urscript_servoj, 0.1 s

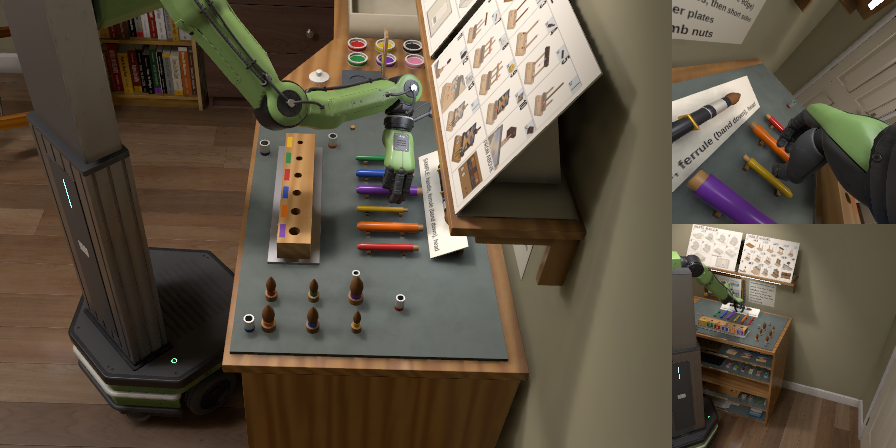R joints 13 39 69 -112 105, 337 -556 901, -21 1 -98, -61 -78 12, 25, tips 15 27 124, 24 67 125, 6 66 125, -10 40 66. Torso joints 826. Base. Camera -595 -1321 1972, 50 51 -70, 74 -68 4
servoj([0.2303, 0.6871, 1.2099, -1.9576, 1.8400])
rq_move(189)
set_thumb([0.015, 0.027, 0.124])
set_index([0.024, 0.067, 0.125])
set_middle([0.006, 0.066, 0.125])
set_ring([-0.010, 0.040, 0.066])
set_torso([0.826])
set_base([0.000, 0.000, 0.0000])

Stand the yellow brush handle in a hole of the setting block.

servoj([0.2793, 0.6620, 1.1108, -1.9377, 1.8881])
rq_move(190)
set_index([0.024, 0.067, 0.126])
set_middle([0.006, 0.067, 0.125])
set_base([0.000, 0.000, 0.0005])
